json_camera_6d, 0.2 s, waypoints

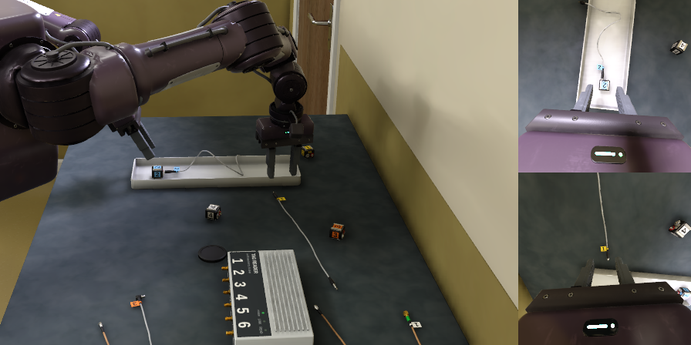R 49 -5 1486, -4 84 54, -96 12 -26, 39. L -248 -53 1567, 44 78 44, 12 43 -89, 42. Base. Camera 734, 2 -89 -45
{"right": {"position": [0.049, -0.005, 1.486], "rotation": [0.282, 0.526, -0.802, -0.958, 0.117, -0.260], "gripper": 0.039}, "left": {"position": [-0.248, -0.053, 1.567], "rotation": [0.888, -0.449, -0.099, 0.119, 0.433, -0.893], "gripper": 0.042}, "base": [0.000, 0.000, 0.000]}

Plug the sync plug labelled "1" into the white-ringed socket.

{"right": {"position": [0.049, 0.006, 1.491], "rotation": [0.288, 0.529, -0.799, -0.956, 0.117, -0.267], "gripper": 0.034}, "left": {"position": [-0.248, -0.052, 1.567], "rotation": [0.888, -0.448, -0.102, 0.117, 0.435, -0.893], "gripper": 0.042}, "base": [0.000, -0.001, 0.000]}
